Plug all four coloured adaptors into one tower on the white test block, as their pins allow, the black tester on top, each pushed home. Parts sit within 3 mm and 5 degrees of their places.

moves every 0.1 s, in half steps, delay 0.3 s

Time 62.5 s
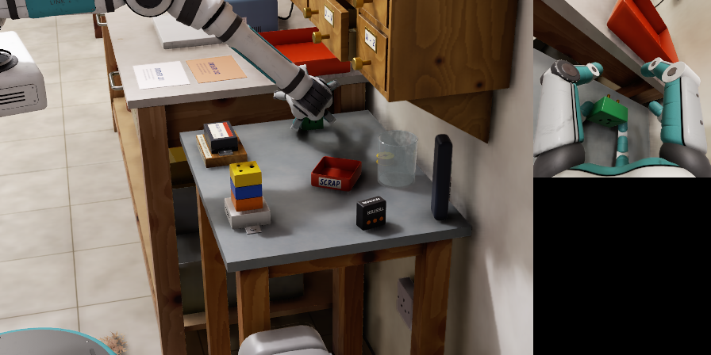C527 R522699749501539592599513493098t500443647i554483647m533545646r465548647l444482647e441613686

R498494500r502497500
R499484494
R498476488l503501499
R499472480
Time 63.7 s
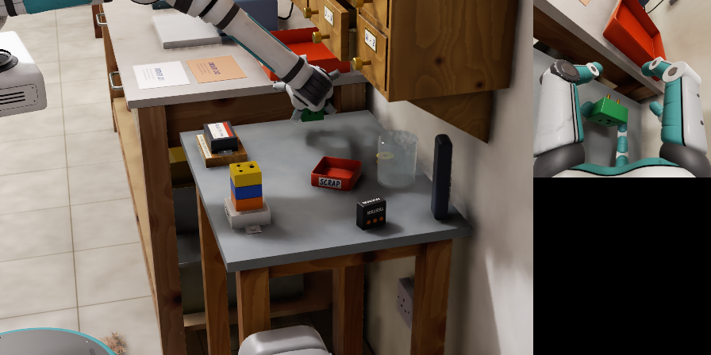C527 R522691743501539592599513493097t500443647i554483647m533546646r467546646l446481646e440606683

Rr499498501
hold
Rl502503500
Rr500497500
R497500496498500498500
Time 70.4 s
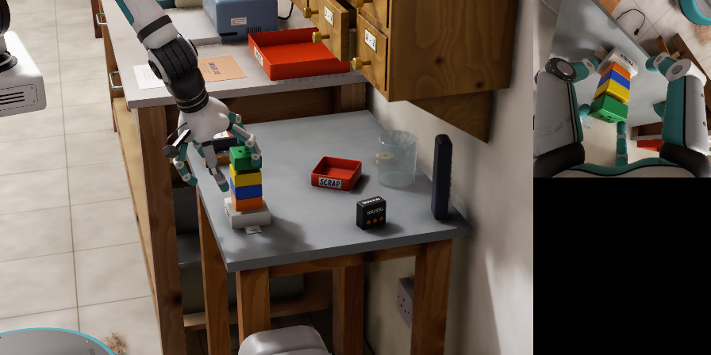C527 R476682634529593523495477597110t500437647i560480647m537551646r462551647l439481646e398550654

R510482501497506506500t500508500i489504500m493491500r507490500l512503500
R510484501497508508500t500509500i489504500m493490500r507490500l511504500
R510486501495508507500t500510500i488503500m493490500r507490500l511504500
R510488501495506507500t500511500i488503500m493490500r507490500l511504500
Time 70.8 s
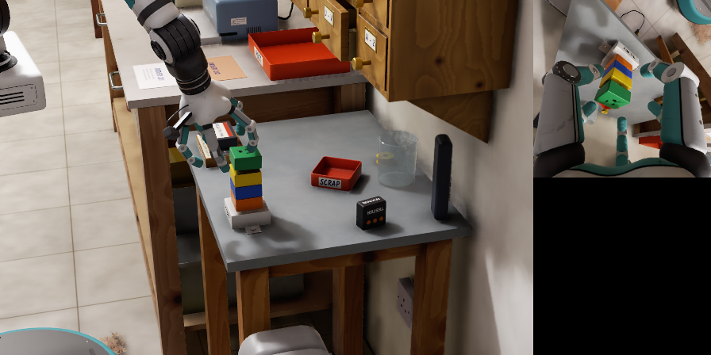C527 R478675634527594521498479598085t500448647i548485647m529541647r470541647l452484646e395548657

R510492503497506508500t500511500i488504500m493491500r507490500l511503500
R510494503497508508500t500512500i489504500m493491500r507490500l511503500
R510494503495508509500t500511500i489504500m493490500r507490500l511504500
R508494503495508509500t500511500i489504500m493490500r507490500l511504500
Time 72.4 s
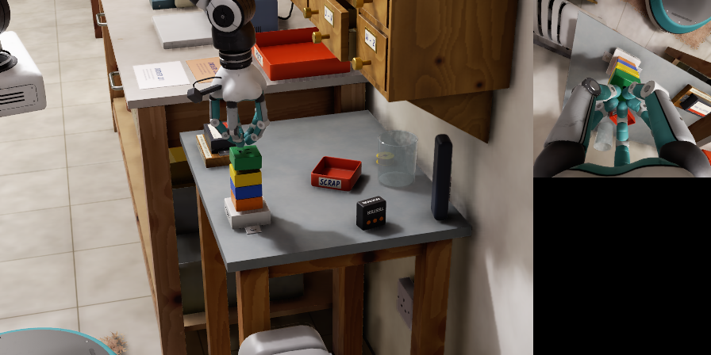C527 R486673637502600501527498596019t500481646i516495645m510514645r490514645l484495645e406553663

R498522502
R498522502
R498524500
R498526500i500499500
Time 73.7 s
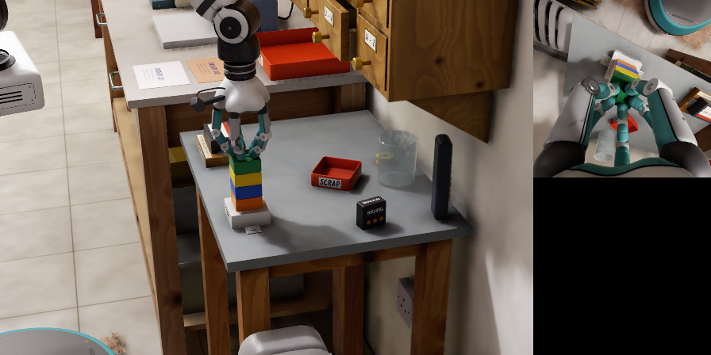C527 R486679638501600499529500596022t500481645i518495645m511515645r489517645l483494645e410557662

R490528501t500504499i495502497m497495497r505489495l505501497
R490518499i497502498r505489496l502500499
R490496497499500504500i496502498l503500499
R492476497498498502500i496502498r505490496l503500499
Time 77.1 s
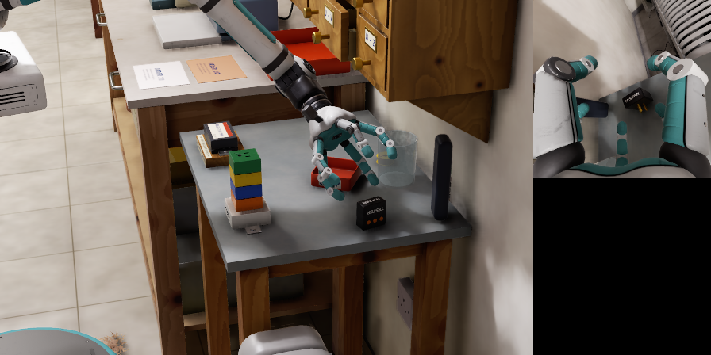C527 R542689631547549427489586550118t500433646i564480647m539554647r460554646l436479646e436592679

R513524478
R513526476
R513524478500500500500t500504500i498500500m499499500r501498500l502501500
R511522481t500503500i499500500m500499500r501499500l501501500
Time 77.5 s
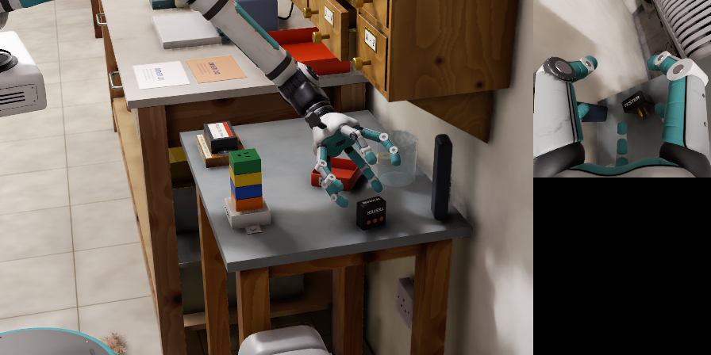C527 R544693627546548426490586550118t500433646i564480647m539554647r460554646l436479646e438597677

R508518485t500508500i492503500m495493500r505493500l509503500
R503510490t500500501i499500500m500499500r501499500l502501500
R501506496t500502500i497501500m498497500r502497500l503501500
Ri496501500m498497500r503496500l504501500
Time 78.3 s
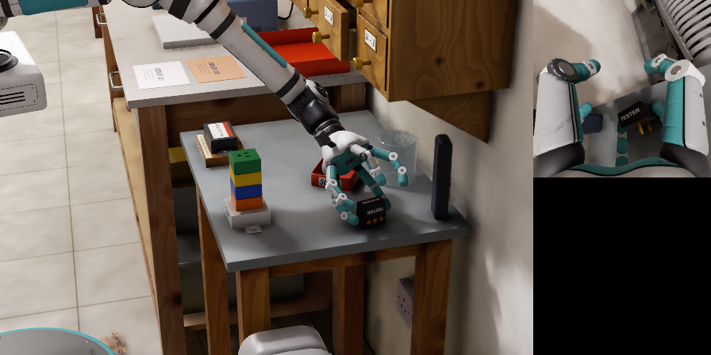C527 R547699622546549426490586550104t500439647i557481647m535549647r465548646l444482646e440605674

Rt500515498i480506497m487483497r513483497l520507497
Rt500519497i474508494m483478494r517478494l526509494
Rt500496501i506498501m499504500r499506501l493498501
Rt500490502m502510502r496513502
Rm503513502r498518502
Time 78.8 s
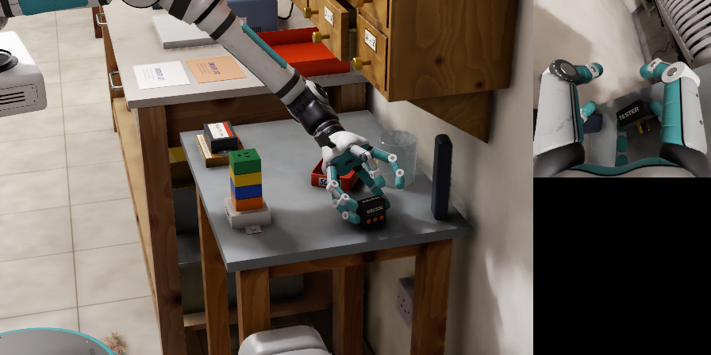C527 R547699622546549426490586550084t500450645i543486645m533539646r468537646l457486645e440605674

Rm500509500r499512500
Rm498503500r501503500
Rm498499500r501498500
R498500500i501500500r501496500
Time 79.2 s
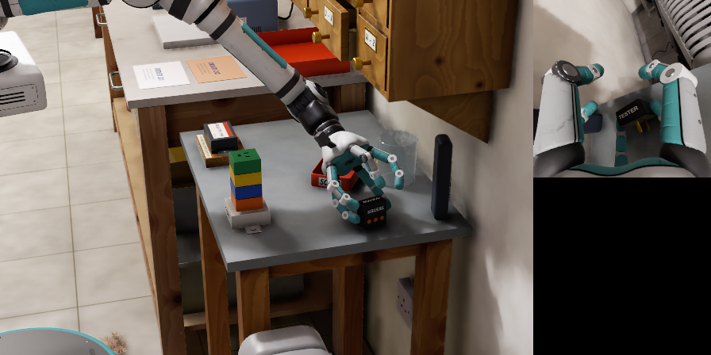C527 R547699622546549426490586550099t500444647i552483647m535546647r465547647l448483647e440605674

R498498500r501496500
R498492502m499498500r502497500
R495482505m498498499
R490472511r502498499
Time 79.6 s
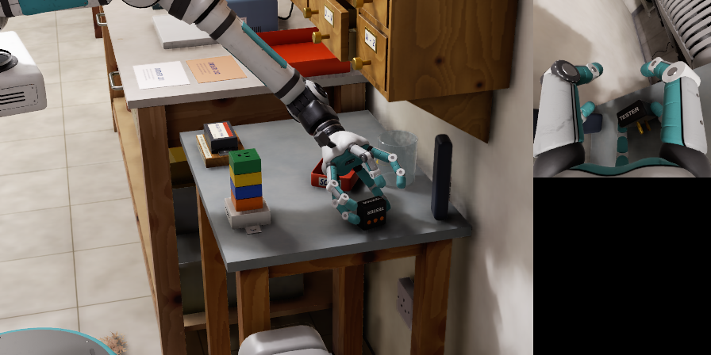C527 R547699622546549426490586550099t500444647i553482647m534547647r466548647l446483647e440605674

R485468518
R485472520
R488480515r502499500
R491488509
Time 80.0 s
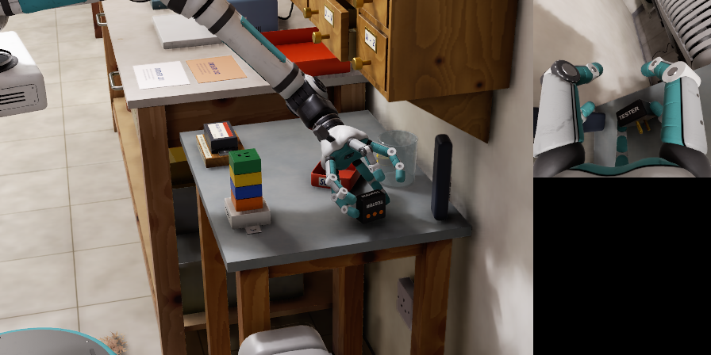C527 R546694624546548426490586550097t500444647i553483647m534545646r466545647l446483647e438599676

Rr502500500
Rm498500500
hold
hold
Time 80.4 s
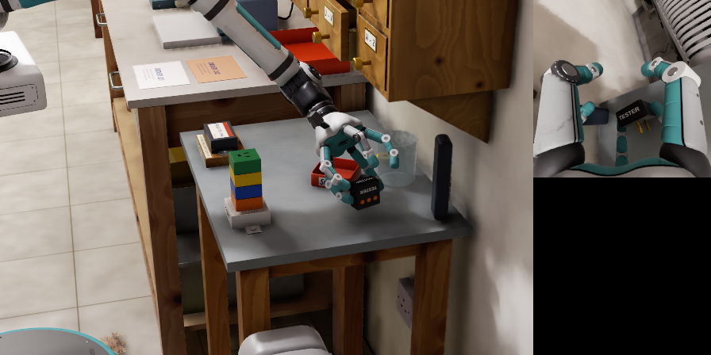C527 R544690627546548426490586550097t500444647i553483647m534545646r466545646l446483647e437595677

Rm497500500
Rr502500501
hold
Rr503500501
Rm498499501r503500500
R496500503
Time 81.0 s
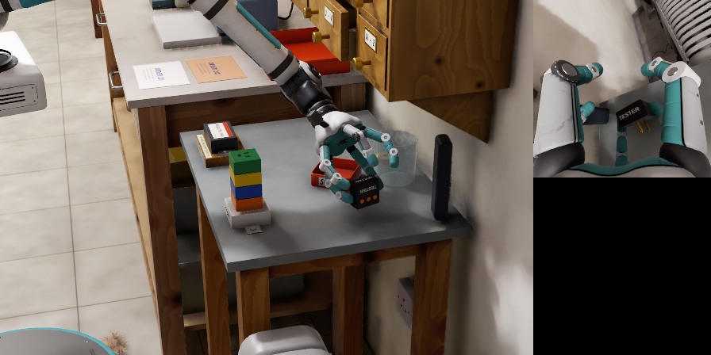C527 R544690627546549426490586550097t500444647i553483647m533546646r466546647l446483647e437595677

R487500510500502500500
R472498527500504500500r503500499
R453496546500506500500
R439490560500510498500m497499499r503499499
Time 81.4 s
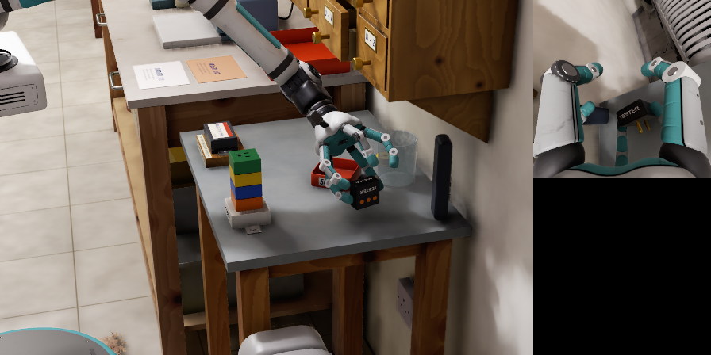C527 R544690628546549426490586550098t500444647i553483647m534546647r466546647l446483647e437595677

R428486569502512498500
R423486574504512501500r503499500
R421486574504514501500
R418490570504514501500
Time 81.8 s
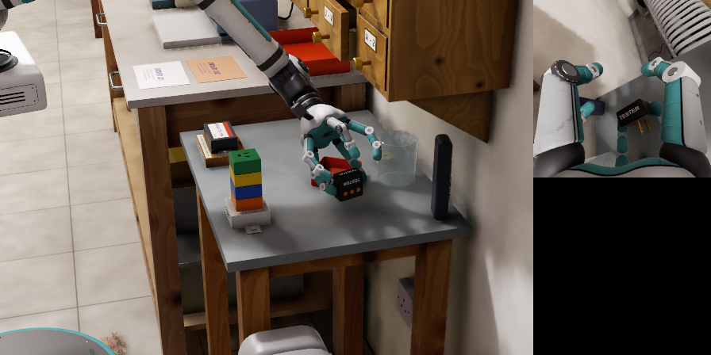C527 R533689639542548423494586551097t500444647i553483647m534546647r467546646l446483647e434586685

R415496563506514501500
R410506555506514503500
R403518544503514504500
R405528534501512506500m496499500
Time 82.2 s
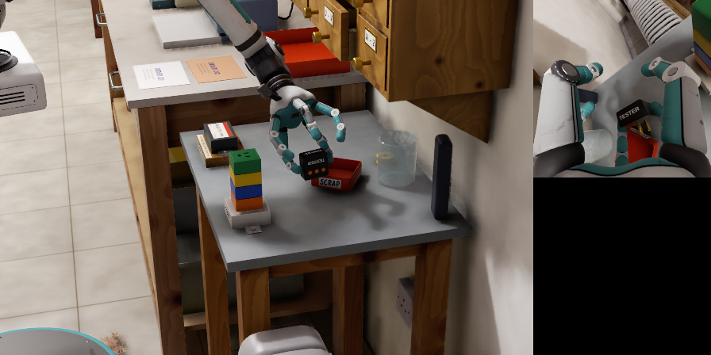C527 R516686655535551421498584554097t500444647i553483647m534546647r467546646l446483647e428577694

R410530524499512506500
R427530514497512504500
R453528502496510503500
R476526495
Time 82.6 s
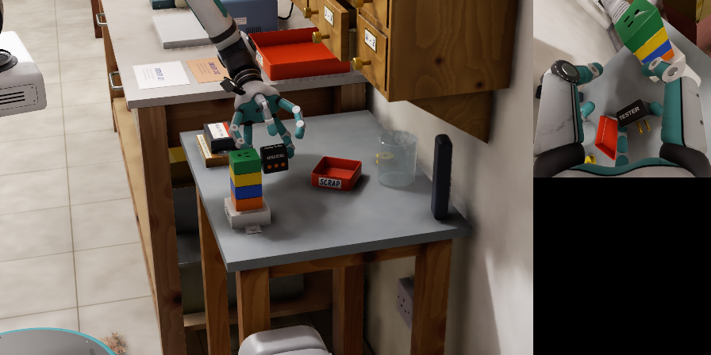C527 R495690664527553420501583555097t500444647i553483647m534546647r467546646l446483647e424573700

R491526491
R497524490r503498500
R501520494
R500516498
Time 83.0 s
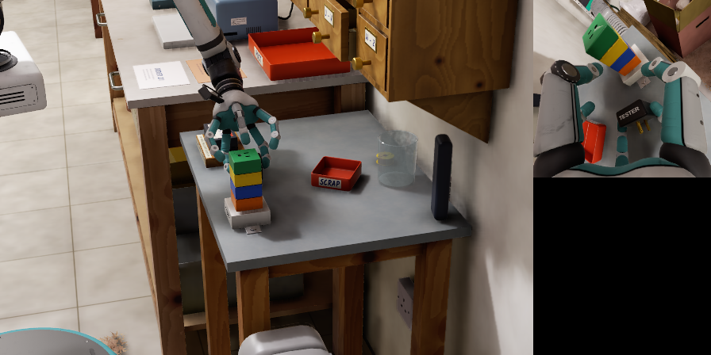C527 R486696665521552417502585553097t500444647i553483647m533546647r467546646l446483647e425576702

R500510498
hold
hold
R498502500
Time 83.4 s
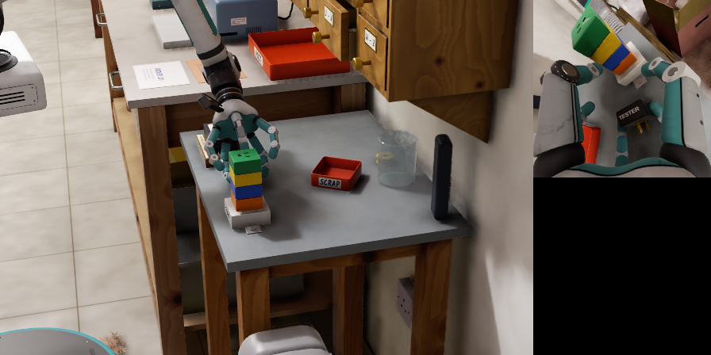C527 R486700664521552417502585553097t500444647i553483647m533546647r466545647l446483647e427579702

Rr504500500
hold
hold
R498500498t500497500i503499500m499502500r502502500l497499500
R499498496t500493500i506498500m501506500r499506500l494498500
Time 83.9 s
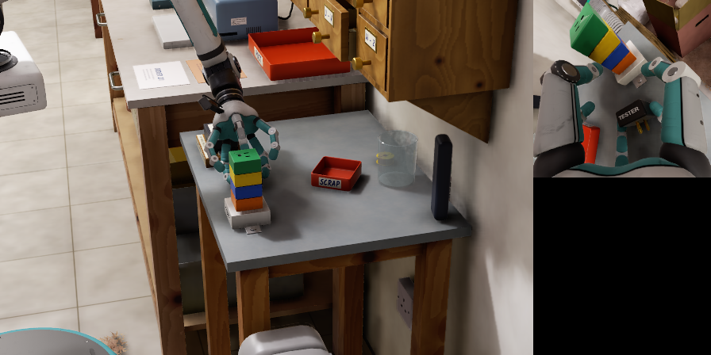C527 R486700664521552417502584553096t500444647i553483647m533545647r466545647l446483647e427579702

Rt500490500i509497500m504510500r497510500l491497500
Ri508498500m505511500r496510500l492497500
Rm505508500r496507500
Rm503501500r497501500
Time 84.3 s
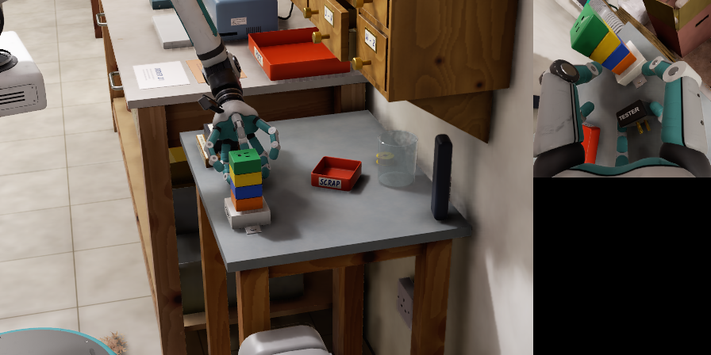C527 R486699664521552417502584553103t500439647i557481647m534548647r466549647l443482647e427578702

R497492504r498498500
R497482508
R494466513500502500500
R491456519502504498500m500499500
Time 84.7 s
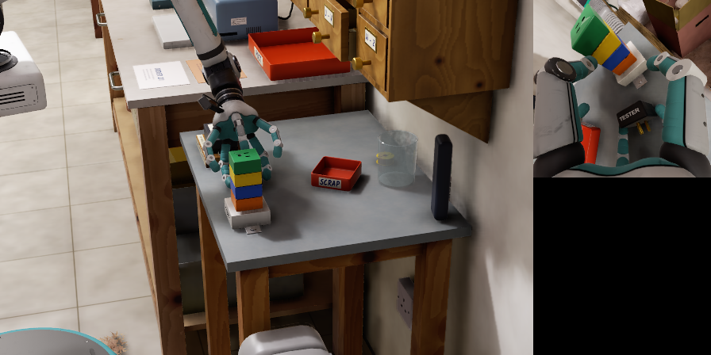C527 R486699664521552417502584553119t500433647i563480647m539556647r461556647l437479647e426578702

R489458519512512498500
R486468512521522497500
R487478504529532494500
R488488502538542491500
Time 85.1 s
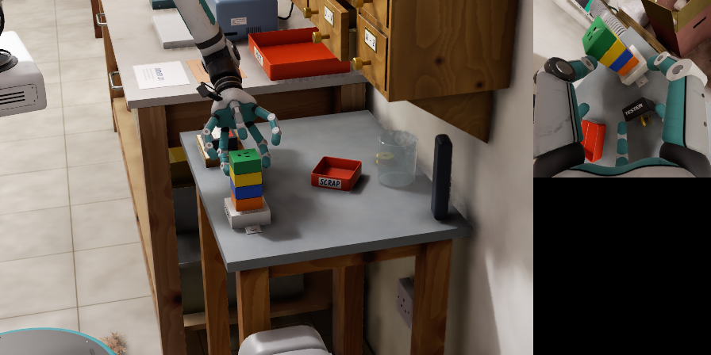C527 R485691668520553418504583555118t500433647i563480647m539555647r460555647l436479647e422571703

R490494501540546489500
R494496499540548489500
R494498499538550491500
R494502499537550493500
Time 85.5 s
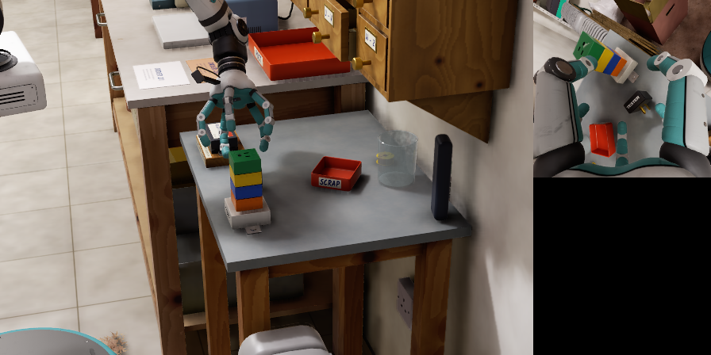C527 R482687670503571430526567569118t500433647i563480647m540555647r460554647l436479647e418564696

R498504500537550493500
R500504500537550493500
R498504502535552493500
R500504502535552495500
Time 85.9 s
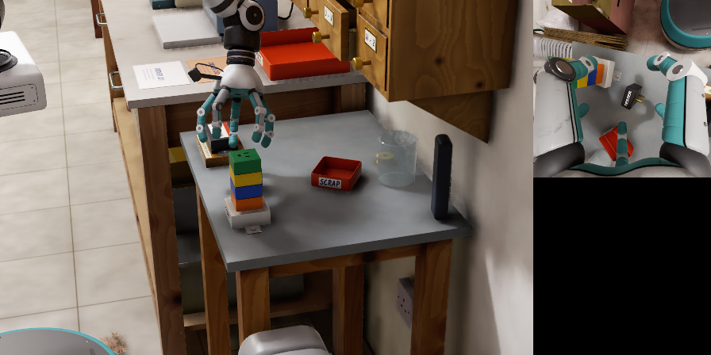C527 R480687671487588455557544569118t500433647i563480647m540555647r460554647l436479647e417562688

R504502501535550497500
R504502501537552497500
R504502501536552499500
R508502501536552499500
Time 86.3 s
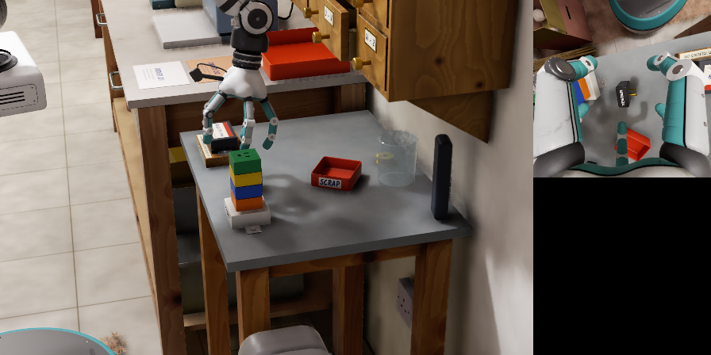C527 R481688672480597487583524550118t500433647i563480647m540555647r460554647l436479647e417561679

R510500501536552501500
R510500501536550503500
R512500502534544505500
R512498500528536504500
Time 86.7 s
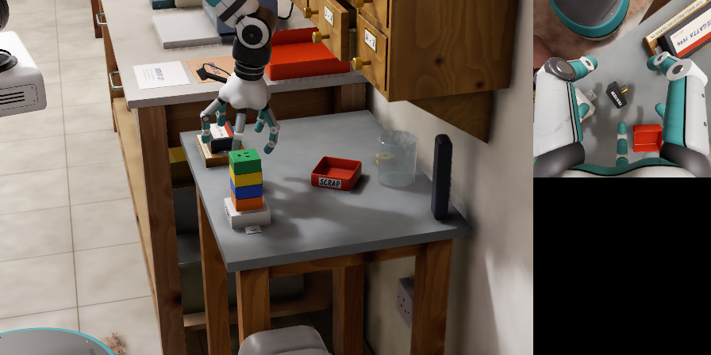C527 R483688674483596522598513518118t500433647i563480647m540555647r460554647l436479647e417562670

R506500501518524502500
R502500500510512501500
R500500502506506501500
hold
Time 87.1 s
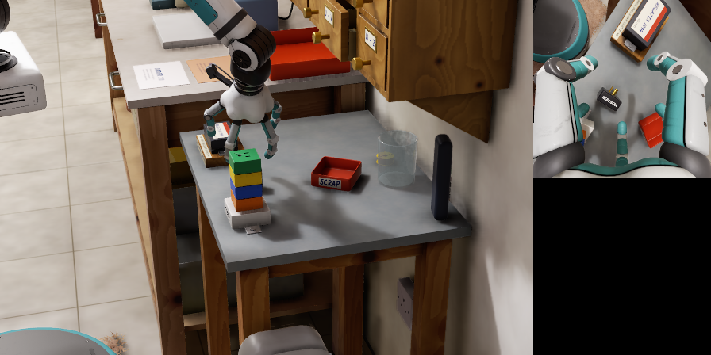C527 R486688674491588547598515490118t500433647i563480647m540555647r460554647l436479647e418565663

hold
hold
hold
R498510500498496500500
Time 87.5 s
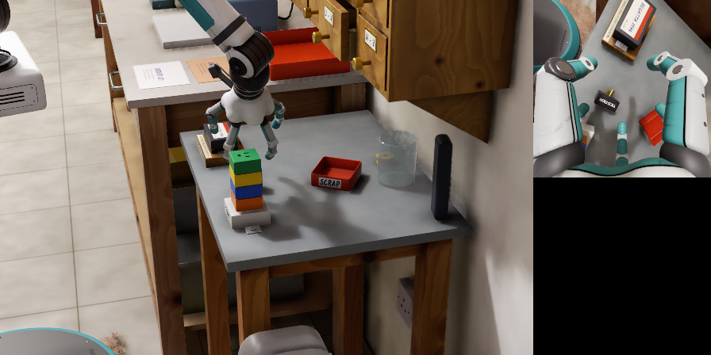C527 R486687675493586550598516487118t500433647i563480647m540555647r460554647l436479647e419565663

R500520502
R499532504500494498500
R499540506500494498500
R499544508
R497542510t500501500i499500500r501499500l502501500
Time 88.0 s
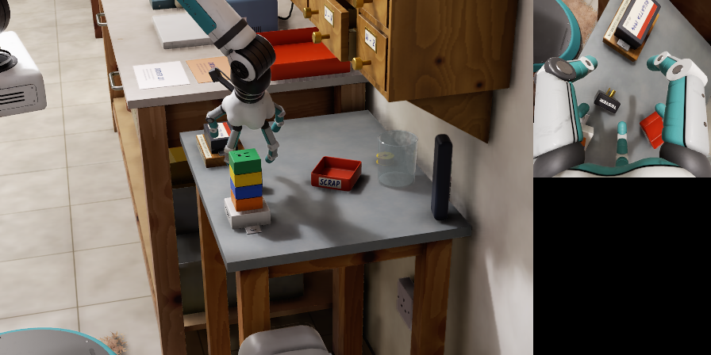C527 R486691675492587549598515490118t500433647i563480647m540555647r460554647l436479647e421568663

R495536507t500505500i496501500m498496500r503496500l505502500
R497528506
R497518504m497496500l503501500
R498510502t500502500i494502500m497496500r503496500l506502500
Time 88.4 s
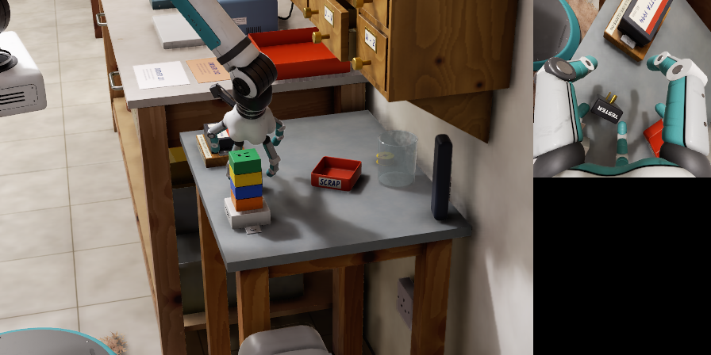C527 R486700677491587549598515491116t500435647i563480647m539554647r461553647l438480647e424573663

Rt500512499i480506498m488484498r512484498l520506498
R498504498t500499500i498500500m499499500r501498500l502501500
Rt500499500i499500500m499499500r499500500l499500500
Rt500499500r496502500
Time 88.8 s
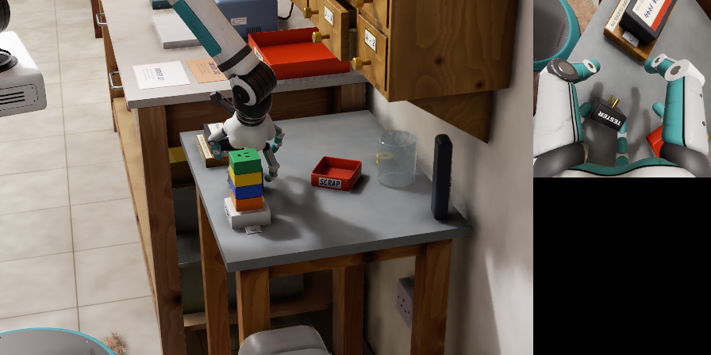C527 R486703677491587549598515491100t500441647i554483647m534547647r466547647l446482646e425574663

R498500500t500503500r500498500l499501500
hold
Rl501501500
Rt500501500r500498500l501502500
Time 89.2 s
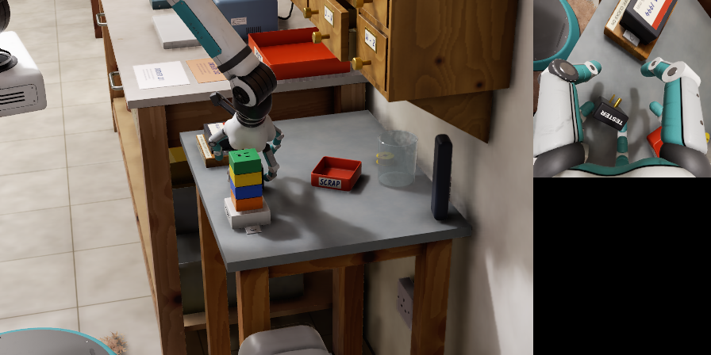C527 R486703677491587549598515491098t500442647i553483647m533546647r466547647l446482646e425575662

Rr500498500
hold
Rr500497500
R498498500
R498494500l502502500
R498482498
R499470496
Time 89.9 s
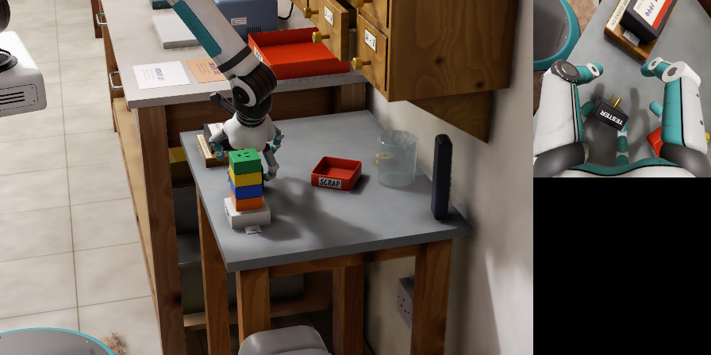C527 R486703677491587549598515491097t500444647i553483647m533546647r467546647l446482646e425574662

R501462494
R499462494
R499470494
R499482496
